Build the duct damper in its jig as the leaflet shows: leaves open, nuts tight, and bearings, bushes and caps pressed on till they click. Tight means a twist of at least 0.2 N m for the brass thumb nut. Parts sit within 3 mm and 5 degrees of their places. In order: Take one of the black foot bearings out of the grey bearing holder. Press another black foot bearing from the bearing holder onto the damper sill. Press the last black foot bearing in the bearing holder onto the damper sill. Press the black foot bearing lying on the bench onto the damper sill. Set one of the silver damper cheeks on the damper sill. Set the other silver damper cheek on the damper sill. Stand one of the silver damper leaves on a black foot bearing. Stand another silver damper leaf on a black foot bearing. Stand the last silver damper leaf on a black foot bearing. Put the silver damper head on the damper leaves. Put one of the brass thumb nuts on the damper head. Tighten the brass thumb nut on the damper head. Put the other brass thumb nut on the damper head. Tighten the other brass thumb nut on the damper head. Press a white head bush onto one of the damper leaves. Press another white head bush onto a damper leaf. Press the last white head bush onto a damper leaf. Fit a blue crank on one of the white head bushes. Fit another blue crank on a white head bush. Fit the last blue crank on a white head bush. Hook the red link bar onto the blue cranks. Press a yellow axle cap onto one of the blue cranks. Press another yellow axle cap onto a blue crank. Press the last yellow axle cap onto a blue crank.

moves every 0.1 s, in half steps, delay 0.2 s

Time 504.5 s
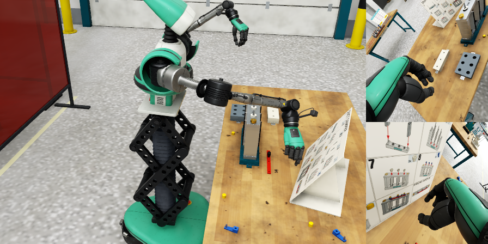C529 R610723571500600500508500400017t515524624i515569626m506543574r490540566l478539559e527653578 L573665773500600500430500571008t515464624i524442625m506442626r490460566l478461559e491663806

B508489447
B509487437
B510486430
B511485427
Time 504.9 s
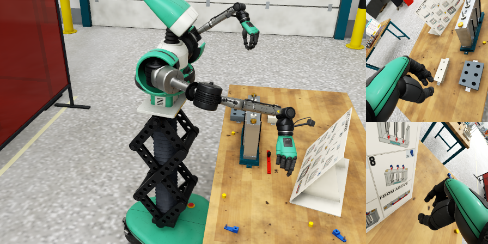C529 R594724547500600500493500400017t515524624i515569626m506543574r490540566l478539559e513653566 L588665752500600500441500581008t515464624i524442625m506442626r490460566l478461559e512663798

B511485427
B510486430
B509487436
B508489445
